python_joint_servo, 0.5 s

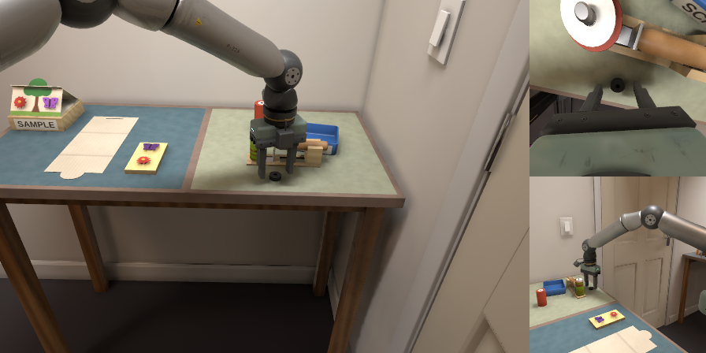R joints 47 61 -12 61 12 59 -81, 445 -541 26, 0 0 -100, 36 -93 0, 56. Torso joints 516. Base. Camera -255 -507 466, 84 -1 -55, 1 -100 4
arm.servo_j([0.825, 1.059, -0.210, 1.066, 0.215, 1.038, -1.409])
arm.gripper.move(0.056)
torso.move(0.516)
base.move(0.000, 0.000, 0.000)

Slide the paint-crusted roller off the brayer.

arm.servo_j([0.794, 0.936, -0.282, 1.129, 0.356, 1.059, -1.092])
